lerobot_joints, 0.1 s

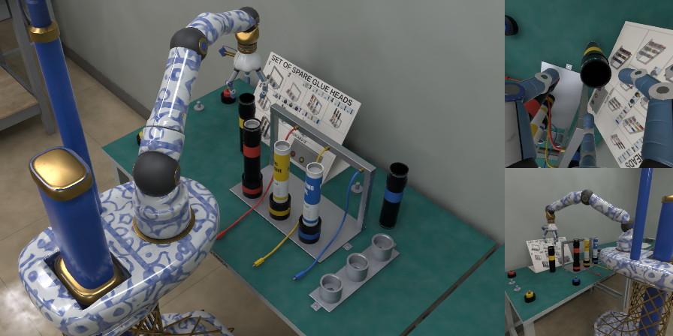R joints -37 53 -20 59 17 71 30, 593 275 998, -1 -1 -100, 98 -19 -1, 90, tips 0 -53 146, 46 26 147, -46 26 147. Torso joints 593. Base. Camera -464 -932 2132, 49 55 -68, 74 -67 0
{"j1.pos": -37.0, "j2.pos": 53.4, "j3.pos": -20.0, "j4.pos": 59.0, "j5.pos": 16.7, "j6.pos": 70.8, "j7.pos": 29.9, "grip.pos": 63, "thumb_x.pos": 0.0, "thumb_y.pos": -53.2, "thumb_z.pos": 146.3, "index_x.pos": 45.5, "index_y.pos": 26.3, "index_z.pos": 146.7, "middle_x.pos": -45.6, "middle_y.pos": 26.3, "middle_z.pos": 146.7, "t1.pos": 593.3, "forward.pos": 0.0, "left.pos": 0.0, "turn_left.pos": 0.0}

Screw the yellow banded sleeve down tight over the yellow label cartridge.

{"j1.pos": -35.7, "j2.pos": 55.6, "j3.pos": -17.4, "j4.pos": 55.7, "j5.pos": 15.0, "j6.pos": 70.9, "j7.pos": 20.5, "grip.pos": 63, "thumb_x.pos": 0.0, "thumb_y.pos": -52.4, "thumb_z.pos": 147.0, "index_x.pos": 45.8, "index_y.pos": 26.5, "index_z.pos": 146.8, "middle_x.pos": -45.4, "middle_y.pos": 26.8, "middle_z.pos": 146.6, "t1.pos": 593.4, "forward.pos": 0.0, "left.pos": -0.2, "turn_left.pos": 0.0}
